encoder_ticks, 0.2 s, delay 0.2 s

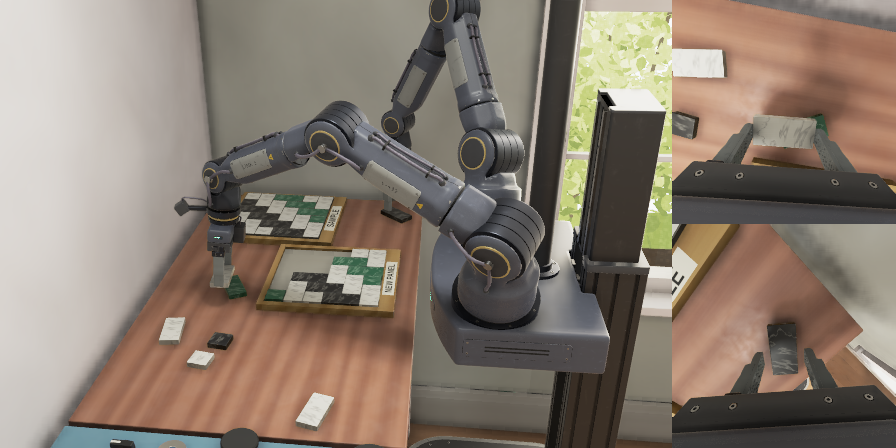R joints 43 21 -5 121 -28 26 18, 275 -446 41, 0 0 -100, -67 -74 0, 52. L joints -25 71 -8 53 -17 60 34, 623 -8 66, 9 3 -100, 8 -100 -3, 79. Torso joints 527. Base. Camera 189 1340 864, 12 -89 -44, -99 -13 -2
2542,2288,1992,3421,1734,2339,2250,52,1768,2857,1952,2653,1859,2731,2437,79,527,0,0,2048

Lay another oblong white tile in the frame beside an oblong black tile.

2541,2288,1991,3421,1734,2339,2251,52,1654,2785,1938,2888,1841,2623,2531,69,527,0,0,2048
